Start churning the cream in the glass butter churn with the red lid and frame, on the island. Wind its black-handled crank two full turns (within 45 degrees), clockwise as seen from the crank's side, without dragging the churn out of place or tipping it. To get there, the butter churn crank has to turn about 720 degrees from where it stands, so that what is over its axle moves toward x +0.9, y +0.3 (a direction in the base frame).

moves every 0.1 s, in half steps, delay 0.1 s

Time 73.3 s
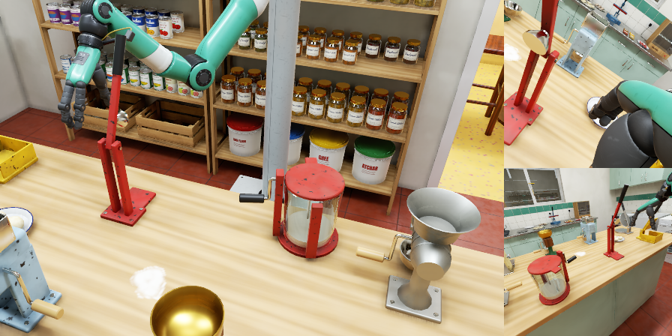C535 R392637514500600500466500406119t521486652i530630654m506630655

hold
R516500510t500506501i500494501m500494500
R541500525498496500500t500511501i500489501m500488500
R567500536496494500500t500511501i500488501m500488500
R587500542494494500500t500512500i500489500m500488500
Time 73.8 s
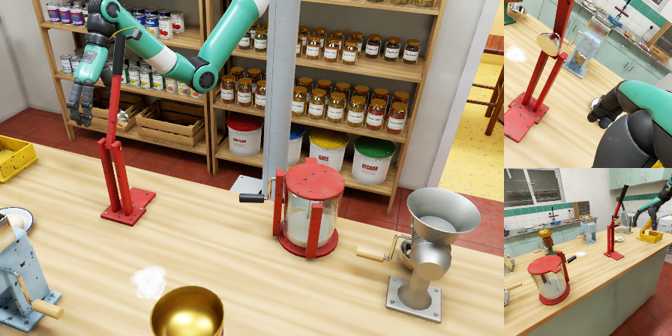C535 R400637518499600498468498405103t521496653i530619655m506620654

R601500536494492500500t500512500i500489500m500488500
R605500526496492500500t500512500i500490500m500488500
R606500511496492500500t500513500i500489500m500488500
R608500497496492498500t500512500i500489500m500488500
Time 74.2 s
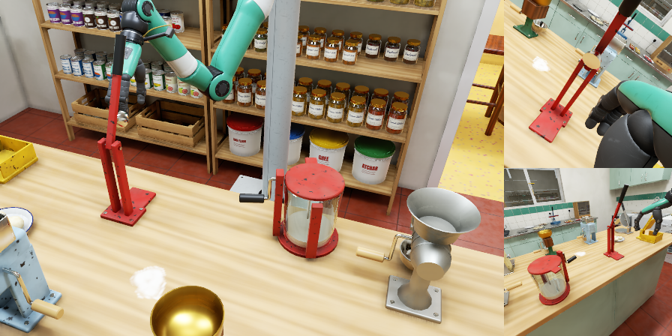C535 R420637524498600494472493404079t521508653i530608655m506607655

R606500481494492498500t500510500i500489500m500488500
R601500466494492500500t500509500i500489500m500489500
R595500454496492500500t500507500i500495500m500495500
R591502444496492498500t500502500i500496500m500497500
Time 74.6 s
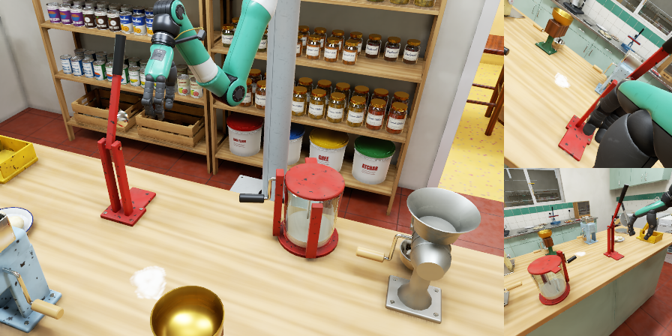C535 R445637517498599489479489403050t521522653i530593655m506592655

R587500438494490498500t500502500
R582500432492490500500i500496500m500498500
R578500428492492500500t500507499i500493499m500496499
R576500426492492500500t500502500i500498500m500499500
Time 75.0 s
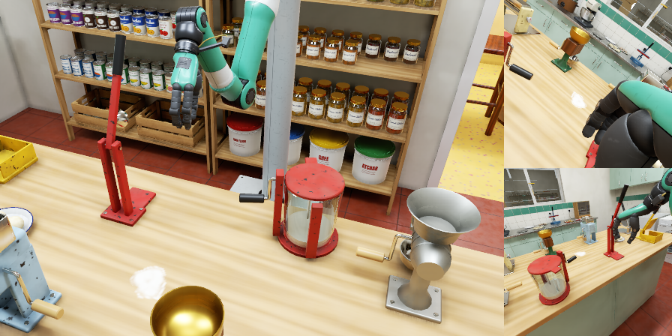C535 R463637502498599485485485402045t521525653i530589655m506590654

R574500424492492500500i500502500m500501500
R572500422494492500500t500498500
R570500420494492500500
R568500418492492500500t500499500
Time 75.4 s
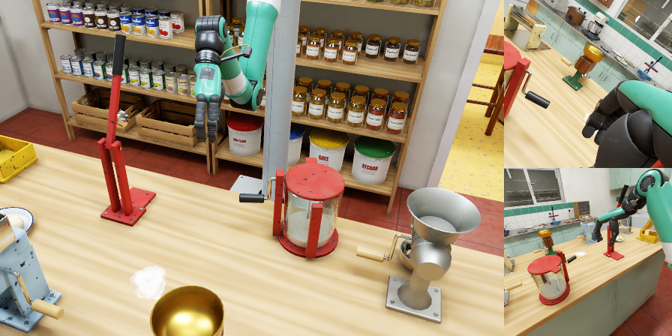C535 R480637484499598481491481402045t521525653i530591655m506591654

R568500418492494500500
R568500418492494500500
R560500427492492500500
R547498439492494500500
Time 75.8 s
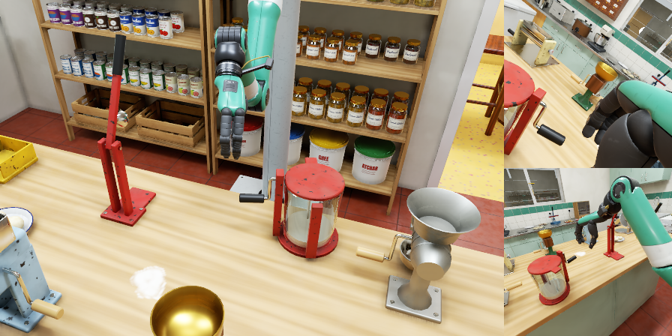C535 R494637467499597477496477403046t521525653i530591655m506591654

R529500461494496500500
R512500484
hold
hold
